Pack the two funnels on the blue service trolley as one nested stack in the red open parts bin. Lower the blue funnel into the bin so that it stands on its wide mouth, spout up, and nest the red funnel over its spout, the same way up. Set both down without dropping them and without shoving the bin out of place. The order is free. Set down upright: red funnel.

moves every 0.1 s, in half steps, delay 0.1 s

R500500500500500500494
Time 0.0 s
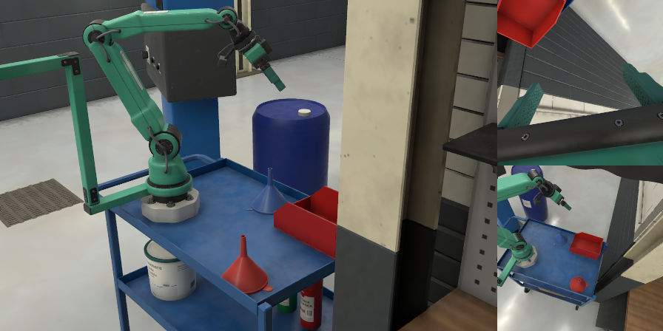C523 R519607637559581502485508599110

R498508500494490501500
R496522499481474503487
R494540501466452506500
R492558501452430507494
R492570501444416508500
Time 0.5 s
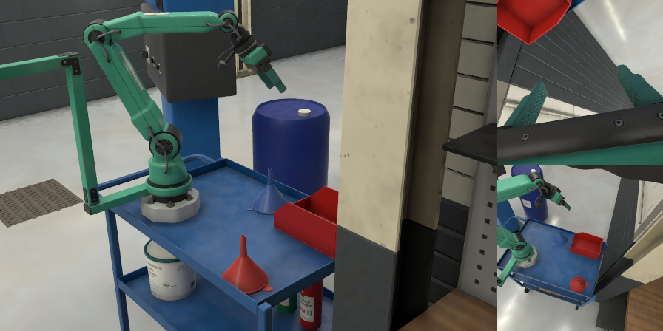C523 R518612637556583502463522590091

R490576500439406509493
R488578500439402509500
R488578500441400510494
R488578500443400510500
R490578500445398510494
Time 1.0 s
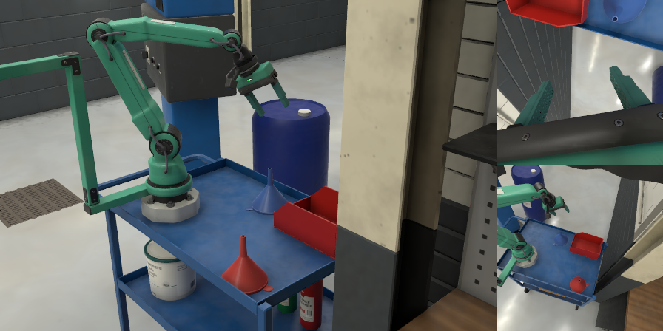C523 R516628637549587502417546531078

R488578500445396510500
R488576500447396511493
R488576500450396509500
R488576500453394510494
R488578500453394510500
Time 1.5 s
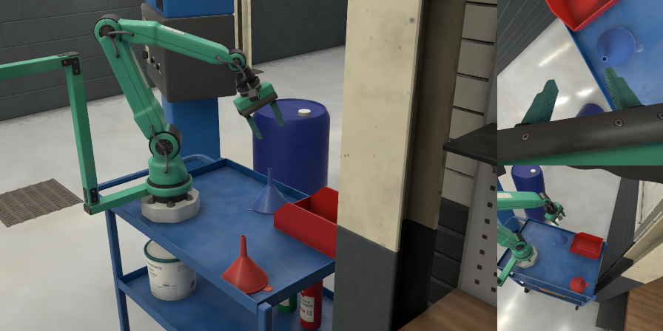C523 R514643637541591502418538458059

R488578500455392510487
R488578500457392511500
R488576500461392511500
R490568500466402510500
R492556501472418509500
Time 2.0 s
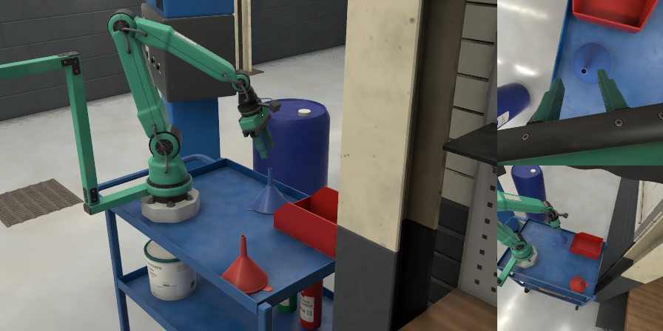C523 R511659637532595501472511405046

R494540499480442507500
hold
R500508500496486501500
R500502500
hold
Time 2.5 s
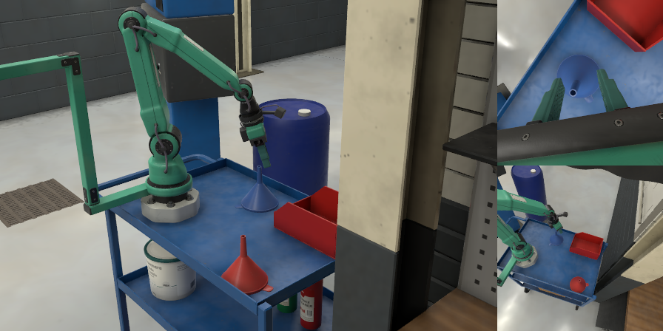C523 R510665637528596501504500400046

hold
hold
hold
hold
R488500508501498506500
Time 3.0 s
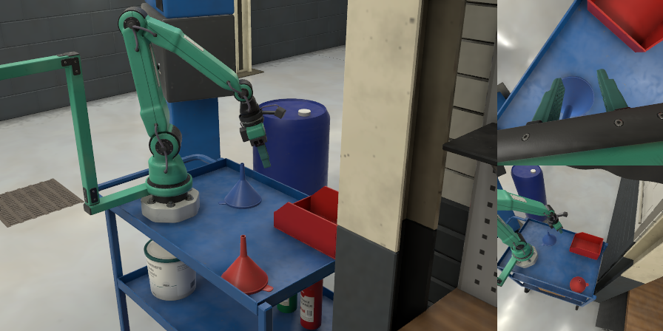C523 R510665637528596501504500400046

R474502518499492514500
R458502531497486526500
R444504539496482534500
R434504541495480540500
R430504538492480541500
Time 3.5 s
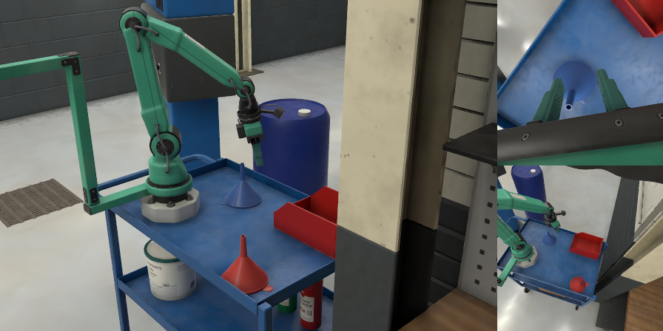C523 R502666642511599502514500401046

R438502529494482535500
R451502522495484530500
R469500513
R485500505498494510500
hold
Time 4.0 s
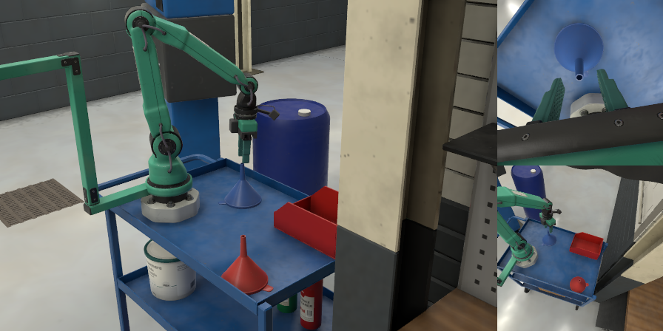C523 R493666647492600498523500403046

hold
hold
R498526500
R496550499
R492566499
R494566499
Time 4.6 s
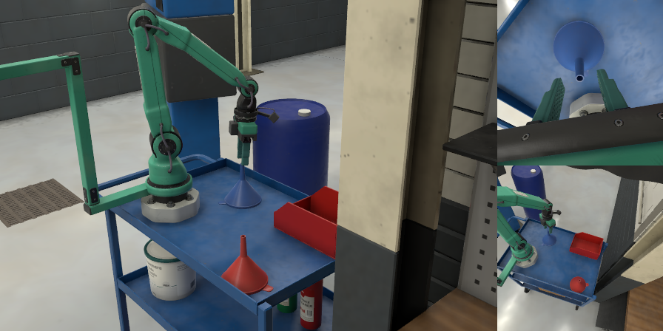C523 R492669647492600498524500403046

R494556499
R496542499
R496526499
hold
R500504500
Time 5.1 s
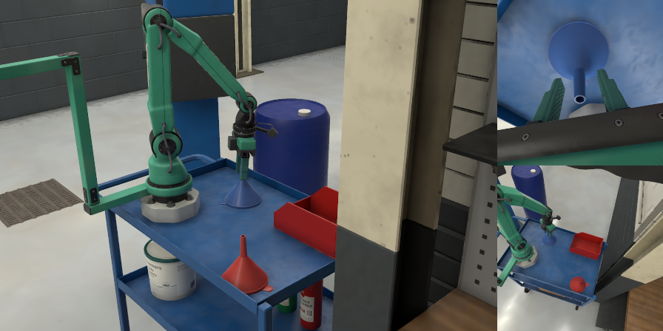C523 R491680647492600498524500403046

R500500500500500500460
R500500500500500500460
R500500500500500500460
R500500500500500500475
hold
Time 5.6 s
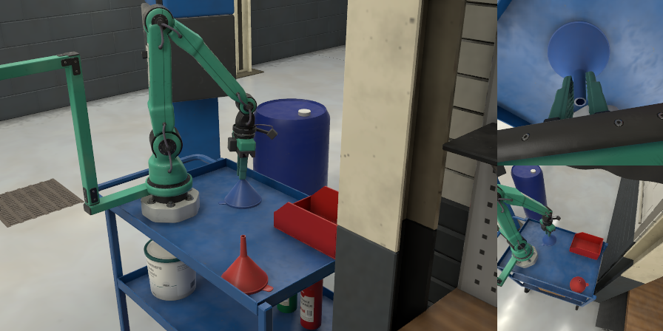C523 R491681647492600498524500403017

hold
R500496500
R500478500
R500454500
R502422500
R502396500
R500378500
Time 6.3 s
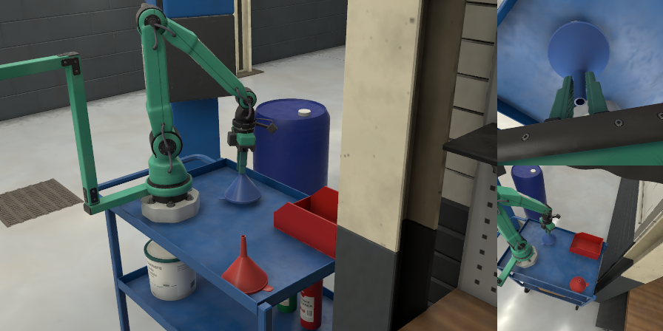C523 R491672647492600498524500403017

R502372500
R513380496500504500500
R528394491500506502500
R543424486500512502500
R552454481500514502500
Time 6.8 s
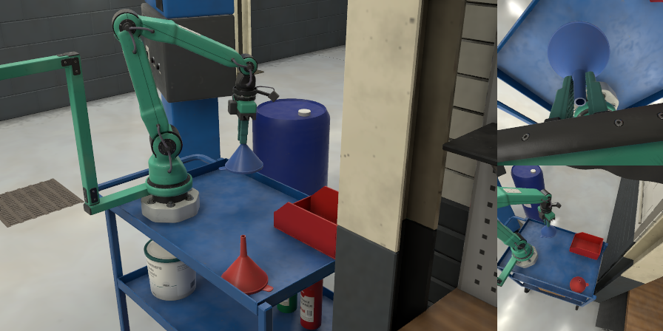C523 R493650646492600498522500403017

R541480485500512500500
R524492492
hold
hold
hold
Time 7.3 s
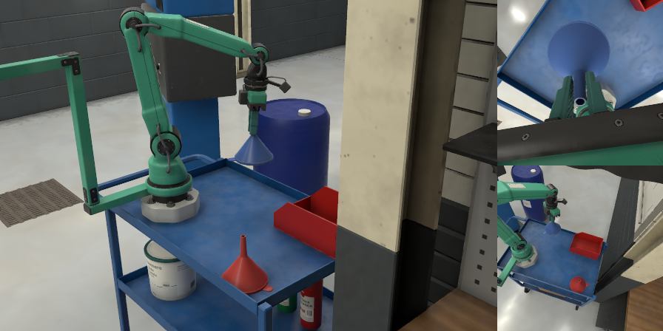C523 R500644644492600499516500401017

R526500489500506500500
R553500475500514500500
R586500453500522500500
R603500437500528500500
R610500422500532500500
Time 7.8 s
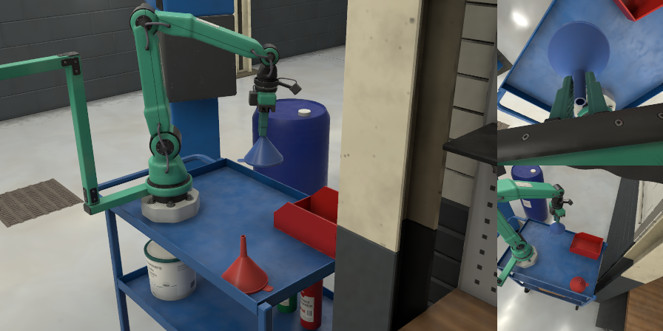C523 R509644638491600499508500400017

R610500412500532500500
R605502403500532498500
R598502396500532498500
R591502391500530498500
R584502385500530498500
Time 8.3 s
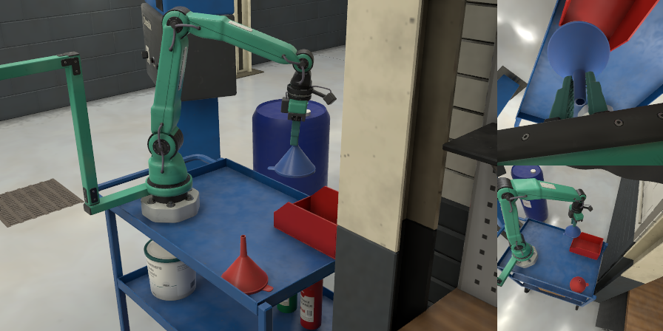C523 R533644616491600502483500402017

R574510383500528498500
R564522386500526500500
R545548411500520500500
R527574442500514500500
R513602472
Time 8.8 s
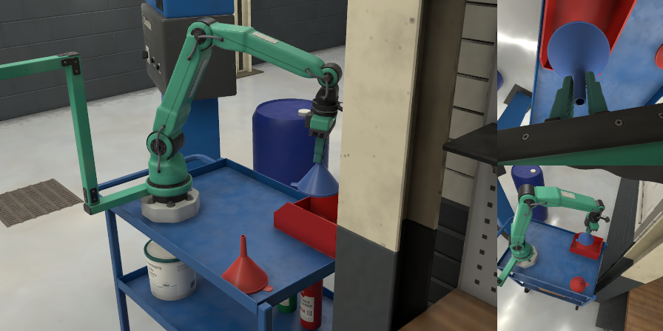C523 R544649596491600503467500405017

R506622489
R501622496
R500608500
R500582500
R500562500
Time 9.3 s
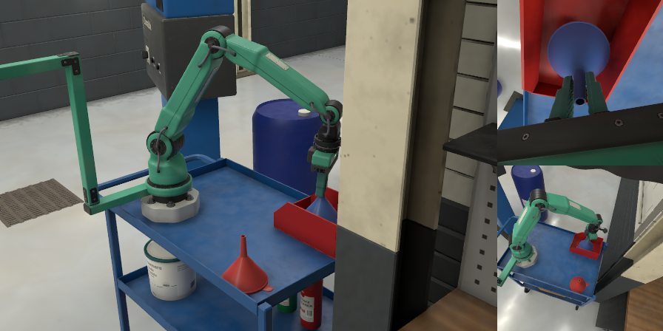C523 R545673594491600503465500406017

R500542500
R500528500
R500516500
R500510500500500500529
R500504500
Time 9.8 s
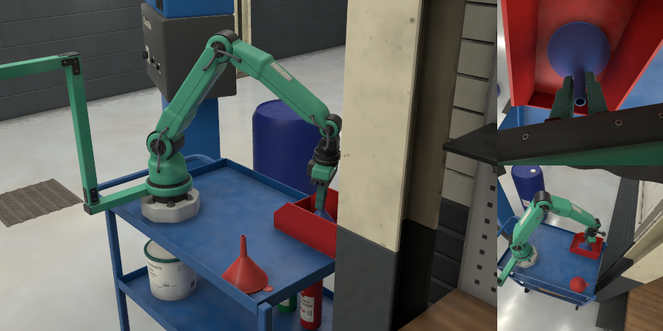C523 R545680594492600503465500406017

hold
hold
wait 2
R502478500
R502452498
R503420492498502498500
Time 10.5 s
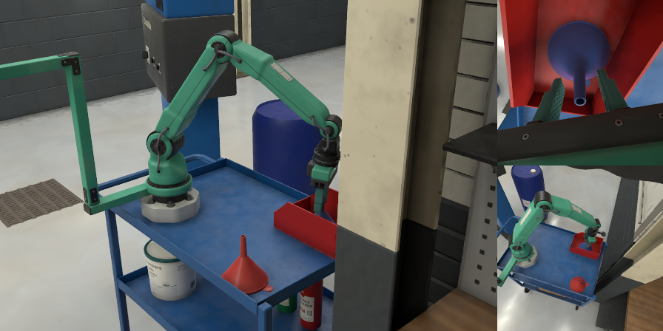C523 R545678594491600503465500406046

R499404482499504496500
R482414454496512489500
R464436428493520482500
R442466406490528478500
R428490395488532475500
